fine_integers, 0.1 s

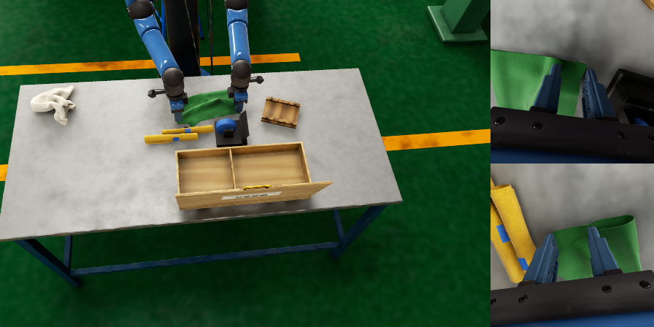R 525 -82 895, 0 0 -100, -100 -5 0, 40. L 514 171 896, -1 0 -100, 100 5 -1, 30. Base. Camera 1534 -88 2312, -46 15 -88, 18 98 8
52517,-8189,89500,-22769,21614,11,4000,51405,17140,89593,-21602,-22753,61,3000,0,0,0

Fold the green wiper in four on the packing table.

52475,-8265,89368,-22767,21613,8,4000,51425,17141,89460,-21602,-22750,61,2700,0,12,3
